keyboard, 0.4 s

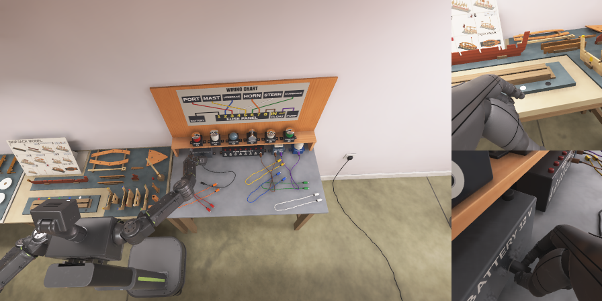R -271 1502 806, -27 82 50, 96 25 11, 1, tips 13 31 103, 13 51 105, 6 38 53, -9 36 47, -19 35 43. L -1109 1460 310, 56 82 11, 19 0 -98, 60, tips 13 11 103, 13 -88 104, 5 -37 63, -8 -34 55, -18 -32 50. Base. Camera 1538, -6 87 50, 100 6 0

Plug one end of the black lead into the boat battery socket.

R> f1 x1 L> x1
